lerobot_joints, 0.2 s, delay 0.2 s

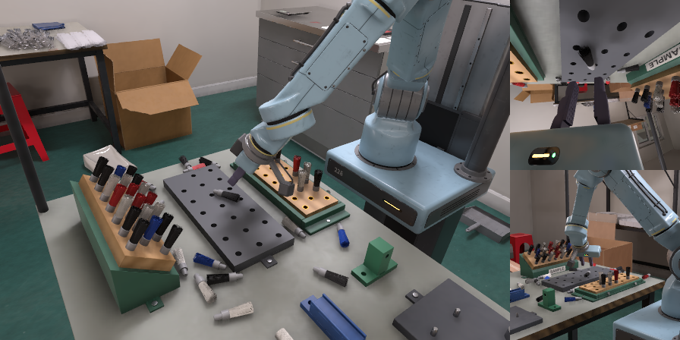R joints -37 36 -37 119 -32 23 86, 542 -17 883, 27 -45 -85, 86 51 1, 25. Torso joints 466. Base. Camera 879 525 1307, -49 -69 -53, -83 56 3
{"j1.pos": -36.9, "j2.pos": 35.8, "j3.pos": -36.5, "j4.pos": 119.2, "j5.pos": -32.4, "j6.pos": 22.5, "j7.pos": 86.4, "grip.pos": 35, "t1.pos": 466.4, "forward.pos": 0.0, "left.pos": 0.0, "turn_left.pos": 0.0}

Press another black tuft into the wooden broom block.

{"j1.pos": -37.2, "j2.pos": 36.3, "j3.pos": -36.7, "j4.pos": 119.3, "j5.pos": -32.5, "j6.pos": 22.2, "j7.pos": 86.6, "grip.pos": 35, "t1.pos": 466.4, "forward.pos": 0.0, "left.pos": -0.1, "turn_left.pos": 0.0}
